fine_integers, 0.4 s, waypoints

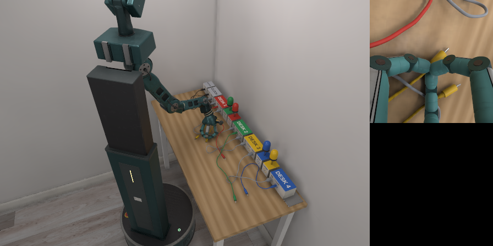R 307 -275 8, -60 -3 -80, -45 84 30, 2, tips 0 -10 137, 5 3 134, -10 5 137. Base. Camera -925 -587 1287, 70 26 -67, 32 -95 -4
30720,-27547,781,7277,-24056,-1976,159,0,-1029,13655,519,300,13371,-952,550,13655,0,0,0

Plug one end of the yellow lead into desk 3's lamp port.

31801,-27017,3032,7269,-24053,-1967,0,0,-220,13077,-198,-110,12894,57,-56,12881,1,0,-4
